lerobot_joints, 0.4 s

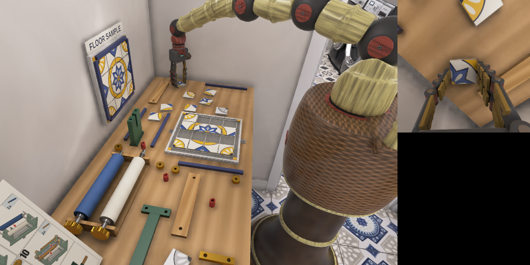R joints 24 79 5 34 0 62 4, 792 -342 27, -1 1 -100, 48 88 0, 54. Torso joints 366. Base. Camera 283 793 646, 25 -75 -62, -94 -34 3
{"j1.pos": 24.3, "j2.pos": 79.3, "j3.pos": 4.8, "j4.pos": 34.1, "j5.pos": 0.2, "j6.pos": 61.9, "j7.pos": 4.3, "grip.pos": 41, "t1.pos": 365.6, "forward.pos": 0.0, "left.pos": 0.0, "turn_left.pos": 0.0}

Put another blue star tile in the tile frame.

{"j1.pos": 23.7, "j2.pos": 72.2, "j3.pos": 8.3, "j4.pos": 40.9, "j5.pos": 0.1, "j6.pos": 58.5, "j7.pos": 6.7, "grip.pos": 34, "t1.pos": 365.6, "forward.pos": 0.0, "left.pos": 0.0, "turn_left.pos": 0.0}
